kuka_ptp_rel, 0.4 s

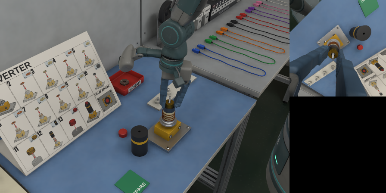R joints 7 40 118 5 18 60, 512 -55 144, 6 2 -100, 95 29 7, 26. Torso joints 337. Base. Camera 334 632 748, 26 -73 -64, -94 -34 1

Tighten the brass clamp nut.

PTP_REL {A1 -0.57, A2 0.00, A3 0.08, A4 -12.44, A5 0.01, A6 60.19}
GRIP(16.3)
